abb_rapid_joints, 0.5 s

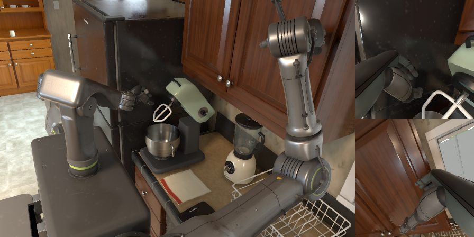R joints 94 14 100 30 -105 84, 656 35 1781, 36 82 -44, 93 -28 24, 114, tips 18 -13 147, 25 124 148, 5 125 149, -15 125 145, -33 123 122. L joints -16 92 115 8 -65 142, 557 756 1278, 73 19 -66, -11 -92 -38, 34, tips 18 -29 148, 25 -81 149, 5 -82 149, -15 -82 145, -33 -84 130. Torso joints 928. Camera -24 -520 1965, 45 74 -50, 87 -49 6
T_ROB_R: MoveAbsJ [94.4,14.2,99.8,29.7,-105.1,84.5], vmax, fine, tool0;
T_ROB_R: g_MoveTo 114.2;
T_ROB_R: Set_thumb [17.7,-12.6,147.0];
T_ROB_R: Set_index [25.1,124.1,148.4];
T_ROB_R: Set_middle [4.7,124.6,149.1];
T_ROB_R: Set_ring [-14.9,125.1,144.7];
T_ROB_R: Set_little [-33.4,122.9,122.4];
T_ROB_L: MoveAbsJ [-16.0,91.6,114.6,7.7,-65.0,141.8], vmax, fine, tool0;
T_ROB_L: g_MoveTo 34.2;
T_ROB_L: Set_thumb [18.3,-29.5,148.1];
T_ROB_L: Set_index [24.6,-81.3,148.8];
T_ROB_L: Set_middle [4.8,-81.7,148.8];
T_ROB_L: Set_ring [-14.7,-82.4,144.5];
T_ROB_L: Set_little [-32.8,-84.3,130.2];
Set_torso [927.8];

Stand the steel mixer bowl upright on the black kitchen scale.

T_ROB_L: MoveAbsJ [-20.0,92.1,107.4,21.7,-52.6,154.4], vmax, fine, tool0;
T_ROB_L: g_MoveTo 34.3;
T_ROB_L: Set_thumb [18.1,-29.2,148.0];
T_ROB_L: Set_index [24.5,-81.3,148.8];
T_ROB_L: Set_middle [4.8,-81.7,148.7];
T_ROB_L: Set_little [-32.7,-84.4,130.2];
